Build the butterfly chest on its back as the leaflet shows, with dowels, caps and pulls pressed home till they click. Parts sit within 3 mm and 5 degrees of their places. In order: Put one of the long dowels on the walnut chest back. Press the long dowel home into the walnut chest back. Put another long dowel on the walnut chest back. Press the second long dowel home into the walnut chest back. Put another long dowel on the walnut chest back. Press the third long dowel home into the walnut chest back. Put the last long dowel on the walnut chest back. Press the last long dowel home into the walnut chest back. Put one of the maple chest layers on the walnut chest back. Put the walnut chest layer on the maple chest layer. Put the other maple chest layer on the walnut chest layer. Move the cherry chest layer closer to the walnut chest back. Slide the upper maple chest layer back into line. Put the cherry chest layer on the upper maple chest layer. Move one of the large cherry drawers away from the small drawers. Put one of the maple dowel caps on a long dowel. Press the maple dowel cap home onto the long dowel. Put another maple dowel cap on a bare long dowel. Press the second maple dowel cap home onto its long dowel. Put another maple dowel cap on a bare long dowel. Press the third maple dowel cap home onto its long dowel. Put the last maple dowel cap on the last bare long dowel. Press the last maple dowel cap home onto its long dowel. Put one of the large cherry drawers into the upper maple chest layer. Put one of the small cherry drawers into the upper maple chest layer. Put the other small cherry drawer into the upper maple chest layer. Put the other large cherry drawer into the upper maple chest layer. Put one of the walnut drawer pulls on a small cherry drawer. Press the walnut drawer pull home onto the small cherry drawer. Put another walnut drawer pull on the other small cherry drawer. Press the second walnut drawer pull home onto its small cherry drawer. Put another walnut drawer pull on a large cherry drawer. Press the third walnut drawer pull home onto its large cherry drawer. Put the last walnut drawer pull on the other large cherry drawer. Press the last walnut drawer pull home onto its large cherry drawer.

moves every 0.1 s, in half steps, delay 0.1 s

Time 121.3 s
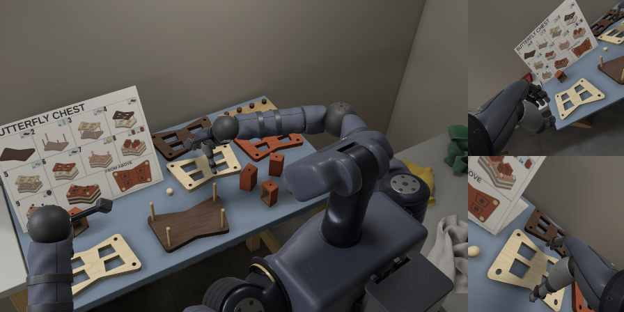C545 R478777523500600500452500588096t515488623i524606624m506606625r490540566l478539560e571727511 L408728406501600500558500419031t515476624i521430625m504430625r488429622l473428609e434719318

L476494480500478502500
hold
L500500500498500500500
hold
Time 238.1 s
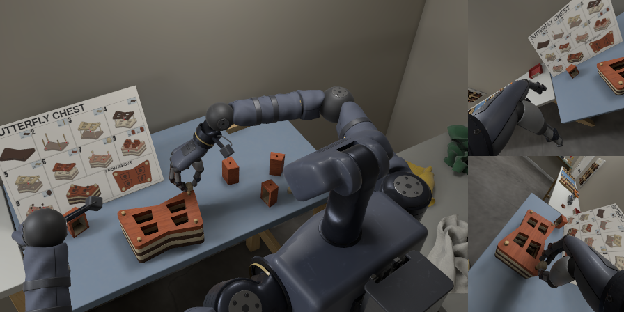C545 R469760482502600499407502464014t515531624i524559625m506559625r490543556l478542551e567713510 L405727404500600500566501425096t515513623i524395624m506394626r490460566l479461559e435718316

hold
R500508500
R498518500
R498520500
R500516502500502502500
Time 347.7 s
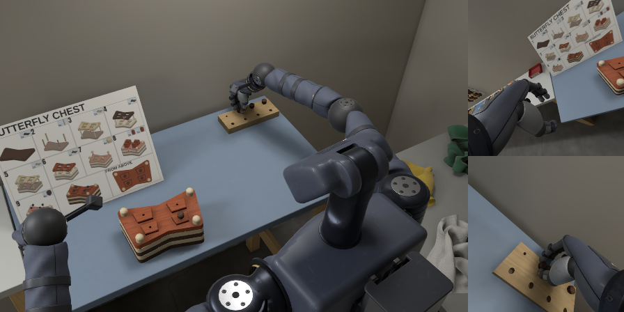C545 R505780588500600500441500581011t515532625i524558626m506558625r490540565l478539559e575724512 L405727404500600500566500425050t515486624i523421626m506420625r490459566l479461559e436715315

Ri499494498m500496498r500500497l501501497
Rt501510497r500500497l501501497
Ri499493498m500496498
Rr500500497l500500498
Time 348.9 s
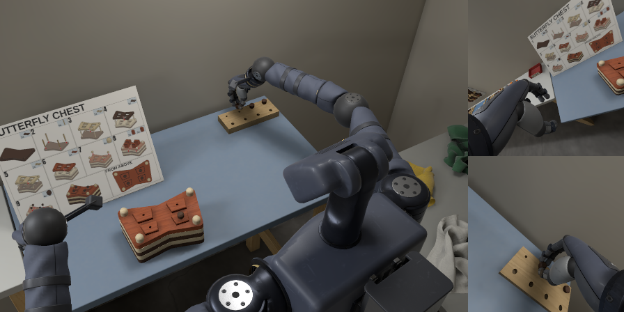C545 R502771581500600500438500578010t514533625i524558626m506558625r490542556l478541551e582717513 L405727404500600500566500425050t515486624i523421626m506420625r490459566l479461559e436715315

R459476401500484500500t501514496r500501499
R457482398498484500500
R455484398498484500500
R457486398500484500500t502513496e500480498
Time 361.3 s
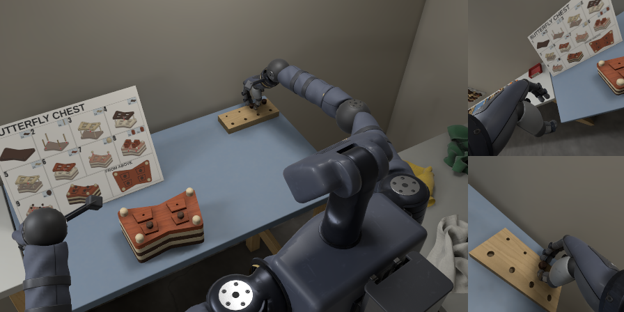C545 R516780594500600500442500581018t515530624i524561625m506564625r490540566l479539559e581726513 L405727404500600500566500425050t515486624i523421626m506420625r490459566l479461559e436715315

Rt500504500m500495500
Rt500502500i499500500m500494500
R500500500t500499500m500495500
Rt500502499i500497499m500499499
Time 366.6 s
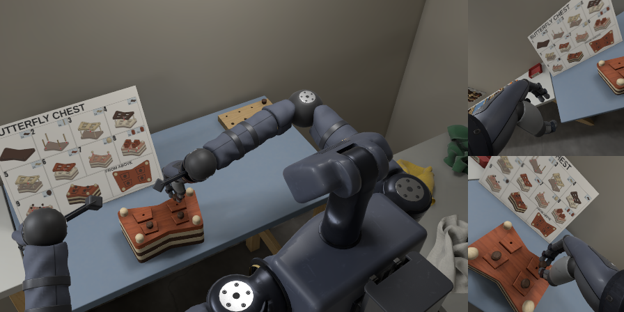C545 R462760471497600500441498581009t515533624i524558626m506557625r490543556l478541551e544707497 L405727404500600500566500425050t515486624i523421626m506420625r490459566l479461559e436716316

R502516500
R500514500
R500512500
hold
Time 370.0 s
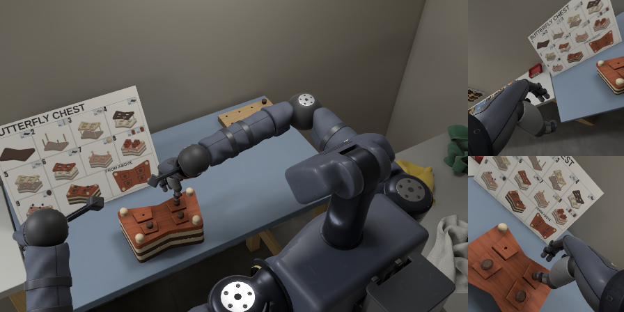C545 R459760476500600499442501581031t516524625i524570626m507570626r490540566l479539560e543707496 L405727404500600500566500425050t515486624i523421626m506420625r490459566l479461559e436716316

R517460530502502502500t499500499
R533472553502504500500t498501499
R543486576502504500500
R549498589500506500500
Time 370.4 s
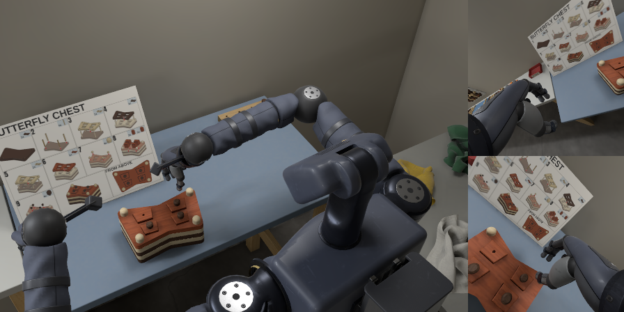C545 R463754484500600500443500582031t516524625i524570626m506570625r490540566l479539560e551703501 L405727403500600500566500425050t515486624i523421626m506420625r490459566l479461559e436716316

R550506593498506500500
R552508593500506500500e570506533
R552508593500506500500e567504527
R552510593500506500500e567506523
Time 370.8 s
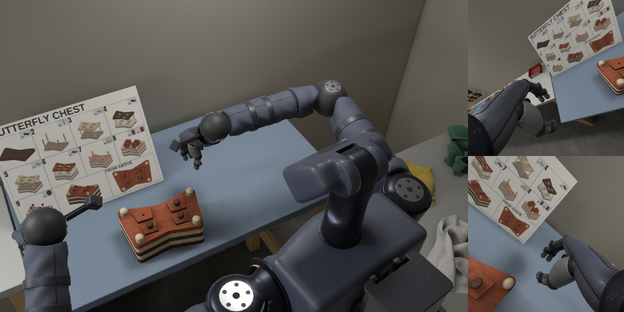C545 R474755504500600500447500585031t515524625i524570626m506570625r490540566l479539560e567705509 L405727404500600500566500425050t515486624i523421626m506420625r490459566l479461559e436716316

R552512593500506500500
R550512593
R550512593500504500500
R552510593502506500500
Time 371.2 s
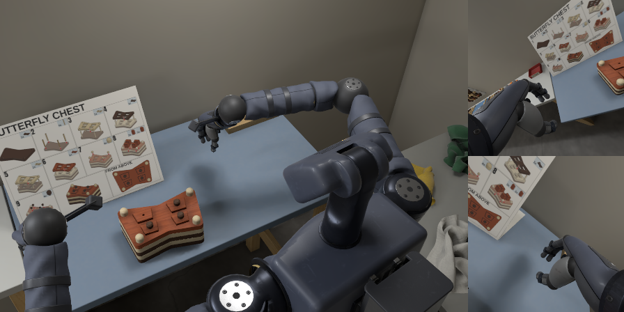C545 R485757524500600500450500586031t515524625i524570626m506570625r490540566l479539560e580708512 L405727404500600500566500425050t515486624i523421626m506420625r490459566l479460559e436716316

R552510593502506500500e546506507
R550510593500506500500e545508505
R550510593500506502500e539510504
R552512591500506500500e535510502
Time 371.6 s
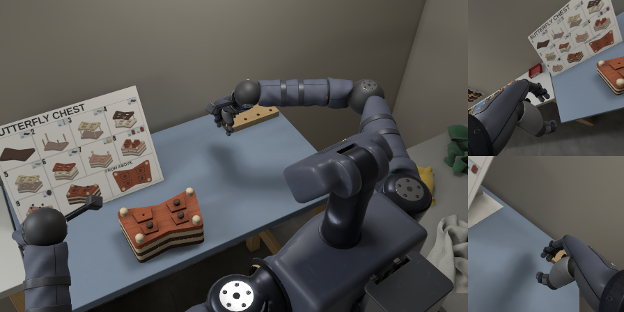C545 R496759544500600500454500589031t515524625i524570626m506570625r490540566l479539560e589710514 L405727404500600500566500425050t515486624i523421626m506420625r490459566l479461559e436716316

R552512593500506500500e527510502
R550510593502506500500e520510501
R552510593502506500500e514514502
R550510591500506500500e506512501
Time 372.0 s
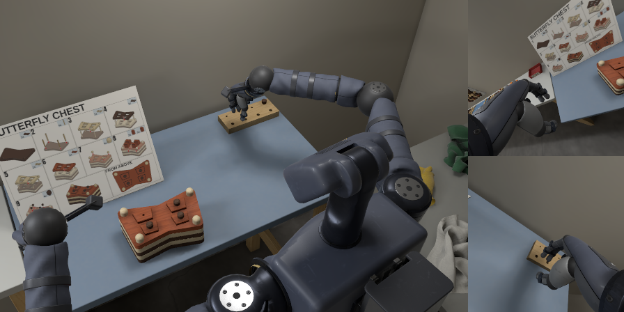C545 R507762564500600500458500591031t515524625i524570626m506570625r490540566l479539560e594713514 L405727404500600500566500425050t515486624i523421626m506420625r490459566l479461559e436715315

R552512593500506500500e502512500
R550514593502506502500e494516501
R550516591502506502500e482514503
R547522586500504500500
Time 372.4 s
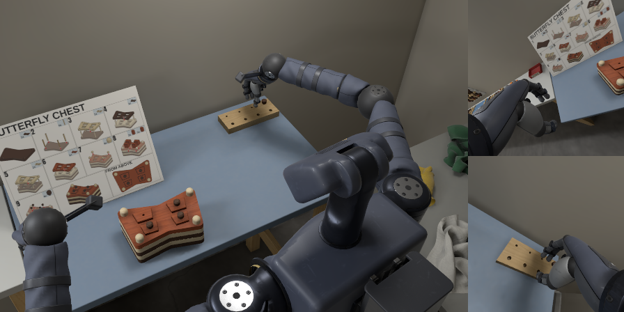C545 R518765584500600500462500592031t515524625i524570626m506570625r490540566l479539560e592716514 L405727404500600500566500425050t515486624i523421626m506420625r490459566l479461559e436716316

R541524576502504500500
R532532558502504500500
R520534537502504500500
R511524516
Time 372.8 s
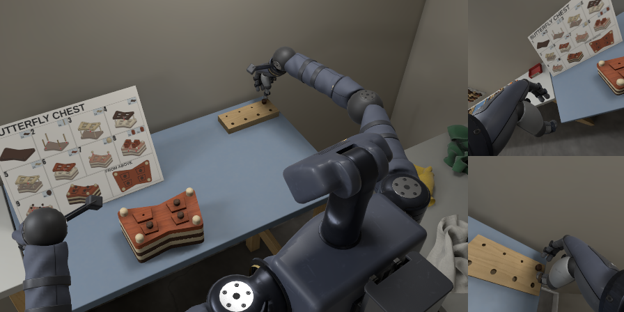C545 R526771599500600500464500593031t515524625i524570626m506570625r490540566l479539560e585720514 L405727404500600500566500425050t515486624i523421626m506420625r490459566l479461559e436716316

R503508506
hold
hold
hold
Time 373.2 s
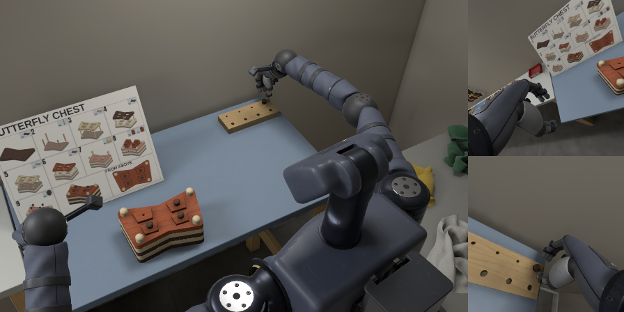C545 R527773600500600500465500594031t515524625i524570626m506570625r490540566l479539560e585721514 L405727404500600500566500425050t515486624i523421626m506420625r490459566l479461559e436716316

hold
hold
R500516500
R500532498
R500538498
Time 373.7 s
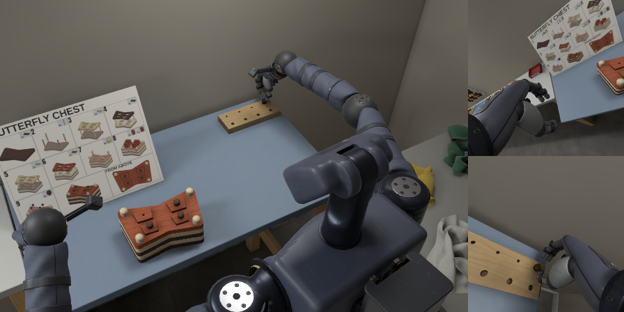C545 R527776600500600500465500594031t515524625i524570626m506570625r490540566l479539560e585723514 L405727404500600500566500425050t515486624i523421626m506420625r490459566l479460559e436716316

R500530500
R500516500
hold
hold
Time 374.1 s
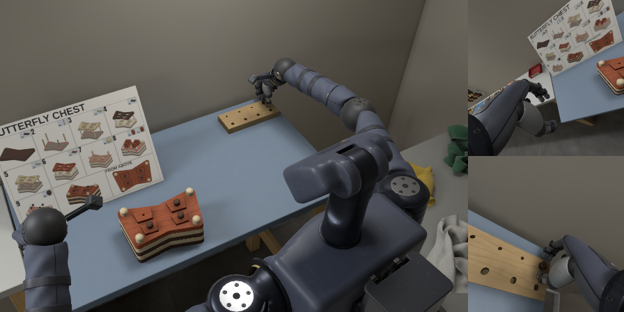C545 R527780600500600500465500594031t515524625i524570626m506570625r490540566l479539560e584725513 L405727404500600500566500425050t515486624i523421626m506420625r490459566l479461559e436716316

R502500500
hold
hold
R500500500
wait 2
Rt500506500i500493500m500495500
hold
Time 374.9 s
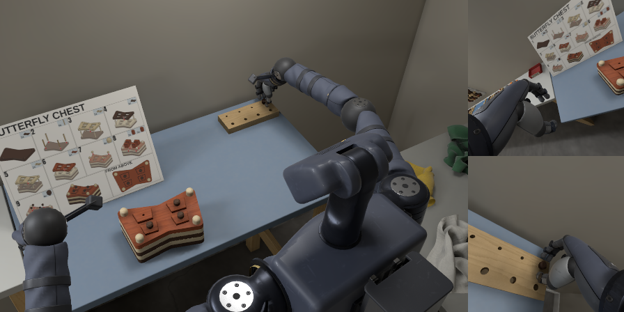C545 R527780600500600500465500594031t515524625i524570626m506569625r490540566l479539560e584725513 L405727404500600500566500425050t515486624i523421626m506420625r490459566l479461559e436716316

Ri500493499m500495500
Rt500505500i500493499m500495500
Rt500504500i500494500m500495500
Rt500505500m500495500
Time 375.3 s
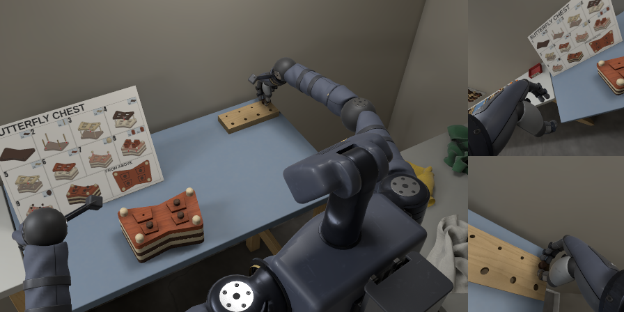C545 R527780600500600500465500594015t515531625i524560625m506562625r490540566l479539560e584725513 L405727404500600500566500425050t515486624i523421626m506420625r490459566l479461559e436716316

Rt500501500i499500500m500495500
Rm500495500
Rt500506498i499496499m500499499
Rt500511497i499493498m500498498r500500498l500500498
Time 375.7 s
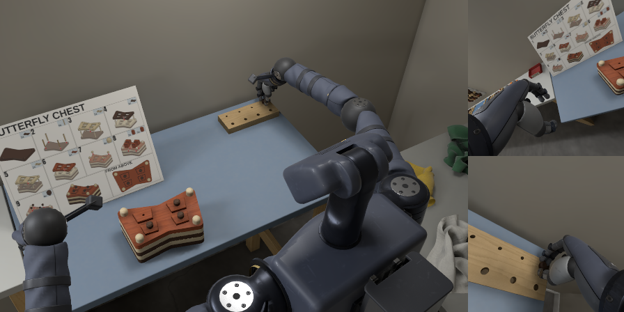C545 R527780600500600500465500594013t515531625i523560626m506558626r490540566l479539560e584725513 L405727404500600500566500425050t515486624i523421626m506420625r490459566l479461559e436716316

Rt500512497r500500497
Rm500496498l501500497
Rt501510497r500500497
Ri499494498r500500497l501501497
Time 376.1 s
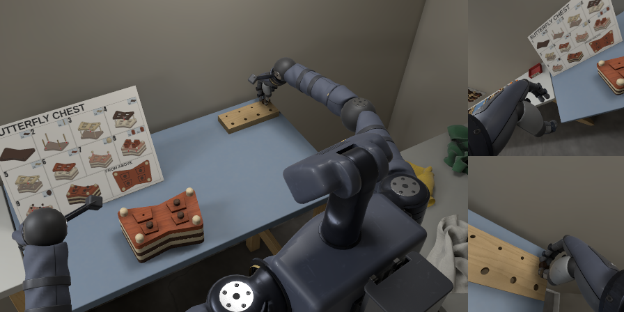C545 R527780600500600500465500594010t514533625i524558626m506559625r490540563l479539557e584725513 L405727404500600500566500425050t515486624i523421626m506420625r490459566l479461559e436716316

Rt502510497
Rt502511497r500500497l500500498
Rl500500498
R500492500i499493498r500501497l500500498
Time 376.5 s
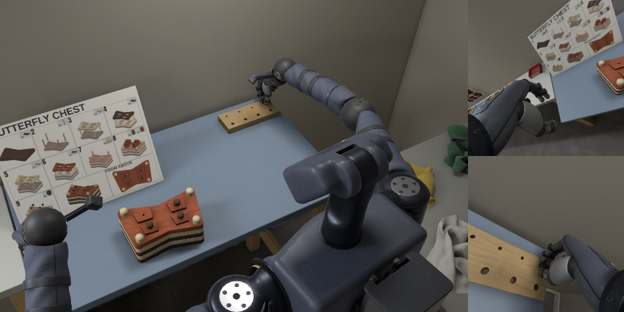C545 R527780600500600500465500594010t515533624i524558626m506559625r490540560l479540554e584725513 L405727404500600500566500425050t515486624i523421626m506420625r490459566l479461559e436716316

R500480500m500495498l500501498
R495468493t502512497r500501498l500501498
R489460480500496500500
R475460458500494500500t502512496r500501499l500501499e531472503
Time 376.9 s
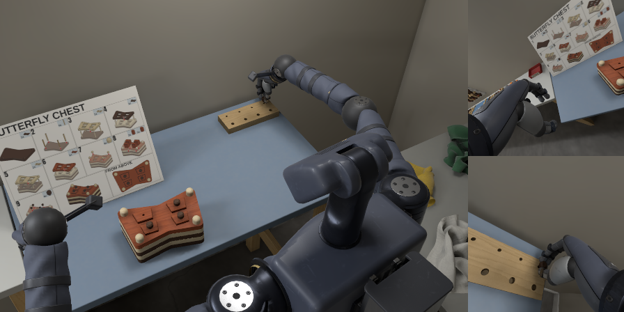C545 R526776599500600500465500593010t515534625i525558626m506559625r490541557l478541552e587722514 L405727404500600500566500425050t515486624i523421626m506420625r490459566l479461559e436716316

R458464432500492500500e535470504
R447472413500490500500t502513496i498492498r499501499e531472501
R444478406500490500500i498492497m499494497r499501499
R442482404498490500500
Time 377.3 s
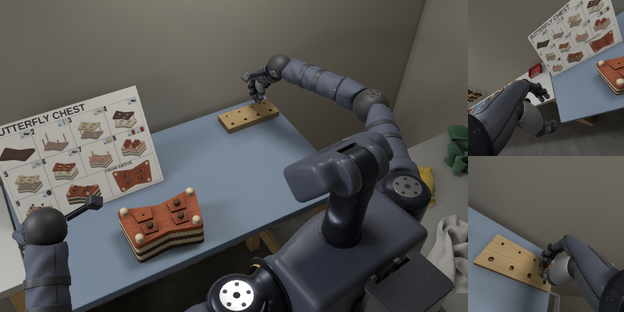C545 R517769584500600501459499591010t515534624i525558626m506559625r490542556l478542551e593716514 L405728404500600500566500425050t515486624i523421626m506420625r490459566l479461559e436716316

R440486405498490500500
R440486405500490500500
R440486405500490500500e484482499
R442486404500488500500
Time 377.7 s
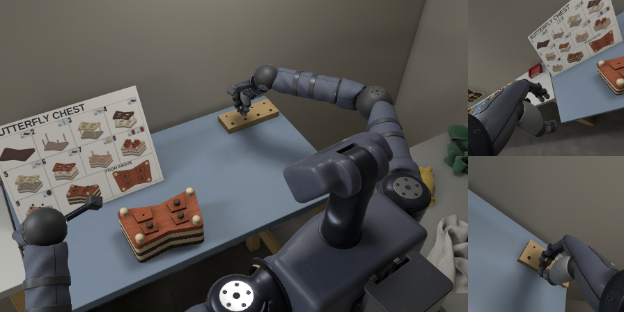C545 R504765563500600501452499588009t515534624i525558626m505558624r490543556l478542551e592713514 L405727404500600500566500425050t515486624i523421626m506420625r490459566l479461559e436716316

R442488404500488498500
R440486405500490500500m500496499
R442486404498490500500
R442488404500490500500e454482493
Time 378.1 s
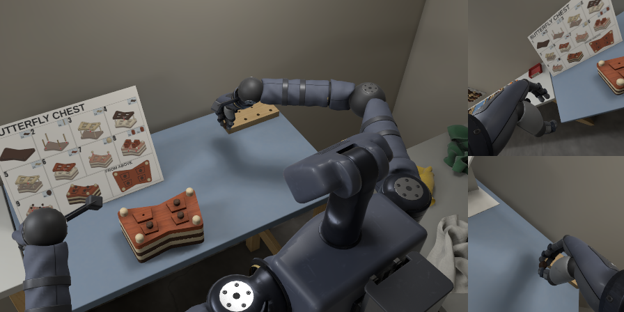C545 R491762543500600502445498584009t515534624i525558626m505558625r490543556l478542551e585712513 L405727404500600500566500425050t515486624i523421626m506420625r490459566l479461559e436716316

R442488404500490500500
R442486404500490500500
R442486404500490500500
R442488406500490500500
